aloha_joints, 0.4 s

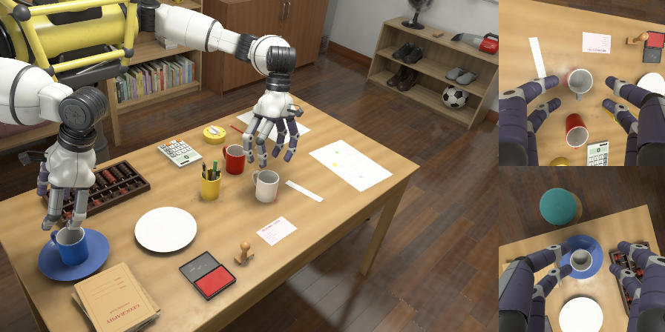R joints 112 31 -112 73 -78 104 53, 791 -437 200, -16 -30 -94, -95 30 6, 104, tips 29 -36 235, 29 93 234, -29 81 235, -29 -36 235. L joints 83 28 -62 70 -103 91 -53, 936 249 169, 22 -23 -95, -3 -97 23, 103, tips 29 65 234, 29 -64 234, -29 -64 234, -29 64 234. Torso joints 515. Camera 1669 -660 1020, -53 59 -61, 69 72 9
[1.443, 0.494, -1.090, 1.219, -1.791, 1.592, -0.917, 0.51, 0.029, 0.065, 0.234, 0.029, -0.064, 0.234, -0.029, -0.064, 0.234, -0.029, 0.064, 0.234, 1.955, 0.547, -1.959, 1.271, -1.361, 1.811, 0.929, 0.52, 0.029, -0.036, 0.235, 0.029, 0.093, 0.234, -0.029, 0.081, 0.235, -0.029, -0.036, 0.235, 0.515]

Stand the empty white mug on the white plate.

[1.428, 0.481, -1.096, 1.206, -1.823, 1.533, -0.919, 0.51, 0.029, 0.065, 0.234, 0.029, -0.065, 0.234, -0.029, -0.065, 0.234, -0.029, 0.065, 0.234, 1.955, 0.549, -1.959, 1.273, -1.361, 1.810, 0.929, 0.52, 0.030, -0.036, 0.235, 0.029, 0.093, 0.234, -0.029, 0.081, 0.234, -0.029, -0.036, 0.235, 0.515]
